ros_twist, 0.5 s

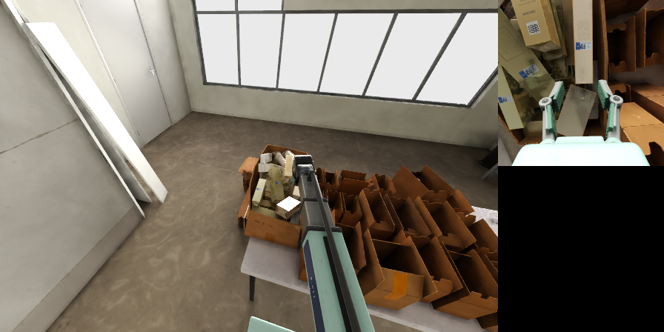R 751 126 274, 32 -4 -95, -12 -99 0, 58. Base. Camera 36 193 974, 74 21 -64, 27 -96 0

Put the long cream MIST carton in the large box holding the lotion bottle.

twist: {linear: {x: -0.003, y: -0.006, z: -0.046}, angular: {x: 0.00, y: 0.00, z: -0.01}}
gripper: {position: 0.058}
cmd_vel: {linear: {x: 0.000, y: 0.000}, angular: {z: 0.000}}
